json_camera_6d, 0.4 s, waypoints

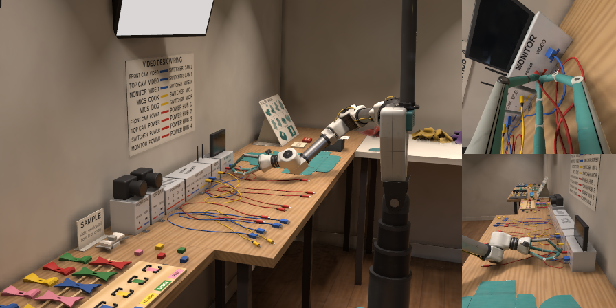R 9 68 2737, -91 16 38, 23 96 13, 0, tips 0 -5 200, 4 5 193, -5 5 193. Base. Camera 717, 0 -98 -22
{"arm": {"position": [0.009, 0.068, 2.737], "rotation": [0.349, -0.209, 0.914, 0.225, 0.965, 0.135], "gripper": 0.000, "thumb": [0.000, -0.005, 0.200], "index": [0.004, 0.005, 0.193], "middle": [-0.005, 0.005, 0.193]}, "base": [0.000, 0.000, 0.000]}

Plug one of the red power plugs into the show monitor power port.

{"arm": {"position": [0.005, 0.069, 2.741], "rotation": [0.354, -0.207, 0.912, 0.237, 0.963, 0.127], "gripper": 0.022, "thumb": [0.000, 0.018, 0.190], "index": [-0.016, -0.008, 0.183], "middle": [0.015, -0.008, 0.185]}, "base": [0.000, -0.001, 0.001]}
